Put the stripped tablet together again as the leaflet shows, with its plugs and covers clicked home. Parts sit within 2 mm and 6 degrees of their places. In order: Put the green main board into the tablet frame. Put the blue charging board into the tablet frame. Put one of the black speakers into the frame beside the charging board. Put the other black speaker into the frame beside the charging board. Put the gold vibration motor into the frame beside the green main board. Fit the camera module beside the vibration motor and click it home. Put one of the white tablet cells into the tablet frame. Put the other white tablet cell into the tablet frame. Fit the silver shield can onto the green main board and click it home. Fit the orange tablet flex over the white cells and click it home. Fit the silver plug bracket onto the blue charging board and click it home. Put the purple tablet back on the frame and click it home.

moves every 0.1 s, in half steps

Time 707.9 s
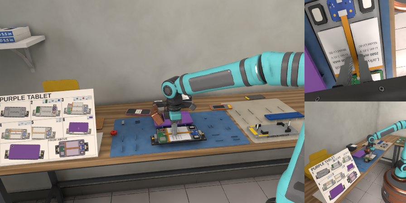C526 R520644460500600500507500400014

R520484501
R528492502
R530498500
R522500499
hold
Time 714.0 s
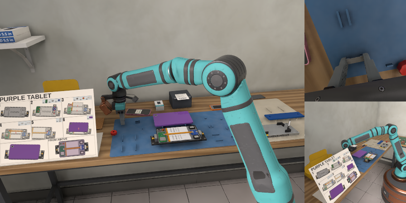C526 R454650502501600500507500400034

R515466493
R537438482
R560414472
R587398460
R605394453
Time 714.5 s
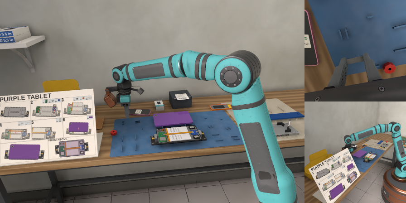C526 R464636497500600500507500400034

R622410446500500500500
R634430439
R643454433
R649470432
R651486432
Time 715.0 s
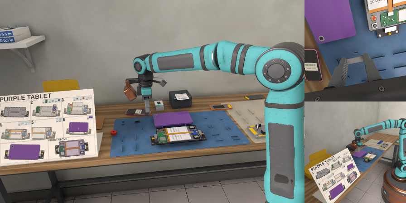C526 R492624485500600500507500400034

R651496432
R651508432
R649518432
R645538434
R637554435
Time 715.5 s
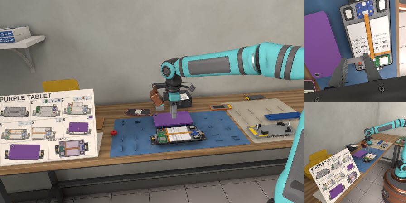C526 R523628471500600500507500400034

R624570442
R606576451
R579566465
R550550477
R525526488
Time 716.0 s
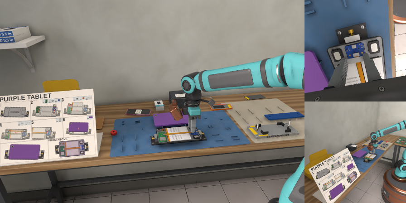C526 R541641463500600500507500400034

hold
hold
hold
R500506498
R500512498
R502514498
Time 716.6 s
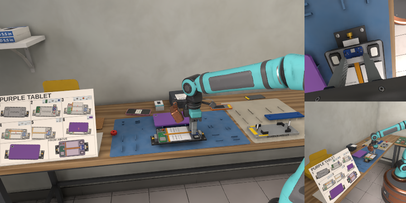C526 R542644462500600500507500400034

R502506500500498500510
R502500500500498500504
hold
R500492498
R500484498
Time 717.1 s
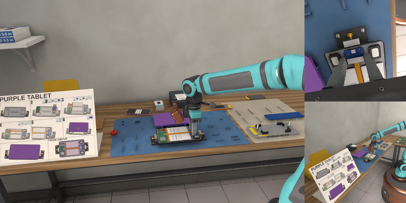C526 R542644462500600500508500400038

R500482498
R502486498
hold
hold
hold
R500498498500500500463
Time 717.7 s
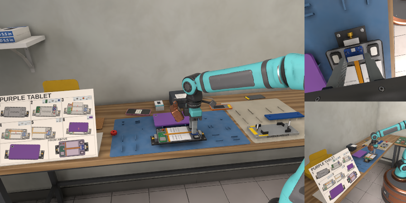C526 R542642462500600500508500400038

hold
hold
hold
hold
hold
R500502500
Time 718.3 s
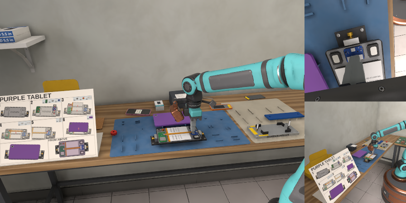C526 R542642462500600500508500400000

R500508500
R502514500
R502518498
R502518498
R502522498
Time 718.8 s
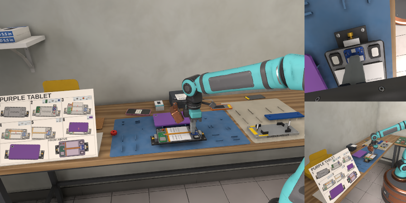C526 R542644462500600500508500400000

R502526498
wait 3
R502512498
R502498498500502500500
R504486504
R507476515502506500500
R512468531506526498500
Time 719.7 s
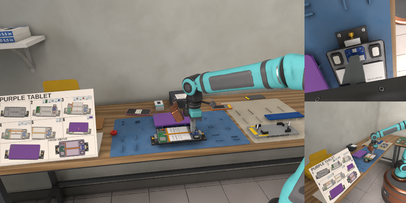C526 R542643463500600500507500400000

R517470545512550499517
R518476549518572499500
R518484545520584497500
R518488538521588493500
R516492533520590490500
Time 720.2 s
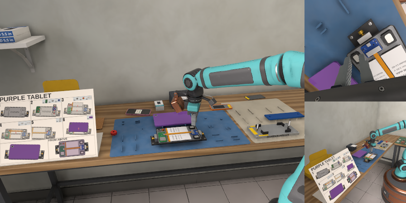C526 R546639472504599510460511409017

R516494530519590487500
R517494527517592485500
R519494526513592484500
R518494525512590481500
R518494523510590480500
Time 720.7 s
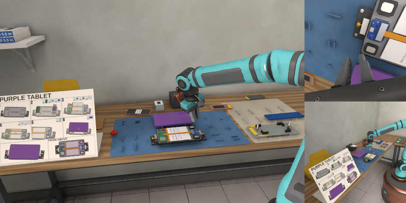C526 R549638479523597512415526454017

R516494520507590479500
R516494519503590480500
R516494518501590480500
R514496517498590478500
R513496516495590478500
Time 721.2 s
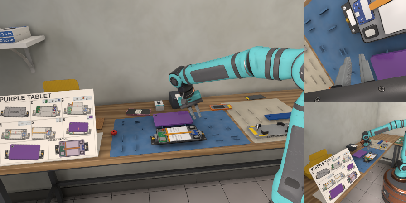C526 R552637483539592493409540515017

R511496514492590479500
R511494515490590482500
R509496514487590482500
R507496515485590484500
R504496515483590486500
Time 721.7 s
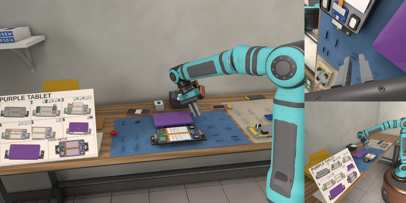C526 R554637487536584461443553562017

R502496515483590489500
R500494517481590492500
R500496518480590494500
R497496520478590496500
R495496522478590499500
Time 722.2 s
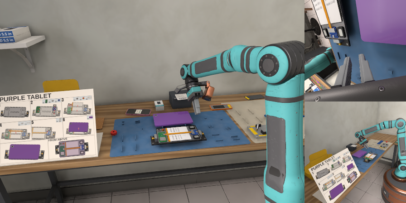C526 R554636490505576435494565575017

R494496524478590504500
R493498526480592507500
R493498530481592510500
R493500532482592510500
R494500534484590512500
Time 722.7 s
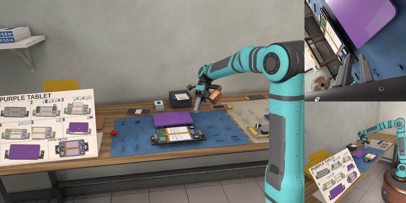C526 R552636496458564436536576554017

R495502537486590514500
R496504541489590518500
R500508545491590519500
R503516553494586520500
R508522555496578518500
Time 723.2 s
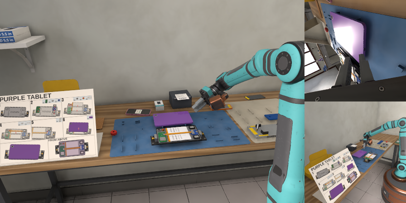C526 R551638505419552472549585517017

R509528548498556512500
R508528537499534506500
R506520519
hold
R502500500502500500500
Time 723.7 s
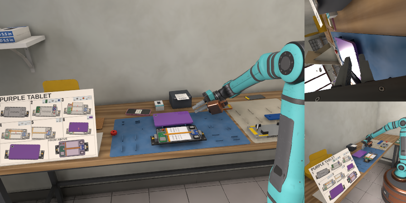C526 R553643513412547493547588503017

hold
hold
R486506497
R472514498
R460520497
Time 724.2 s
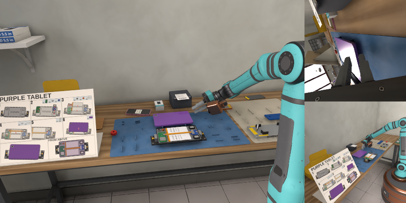C526 R551644513412547494547588504017

R460520497
R468516496
R476510496
R484506497
R490502497
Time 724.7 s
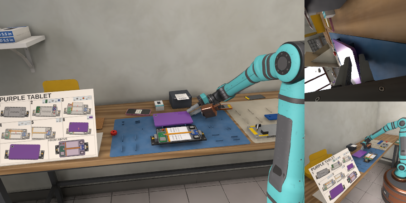C526 R545647513412547494547588504017

hold
hold
R500498498500500500483
hold
hold
